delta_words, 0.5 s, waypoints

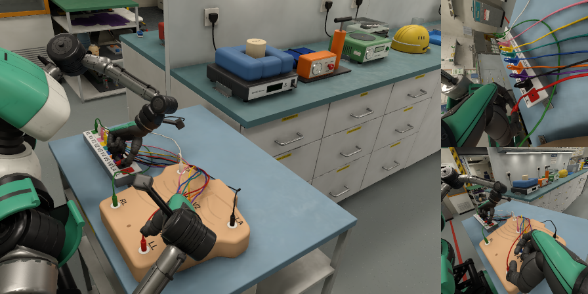R -114 527 538, -62 72 29, 42 0 91, 6, tips 18 32 107, 18 62 108, 7 43 74, -10 41 66, -21 39 59. L -259 603 838, -30 77 -56, 77 -15 -62, 1, tips 17 -36 106, 18 -58 108, 7 -45 63, -10 -43 56, -22 -42 51. Base. Camera 1523, 3 53 84, 100 -5 0

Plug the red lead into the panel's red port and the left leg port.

R away 1 close 1t500500500i500500500m500500499r500500499l500500500 L right 11 up 12 away 5 tipnear 3 cw 12 tipright 11 close 1t500496498i501506497m500500500r500500500l501501501 B500500500
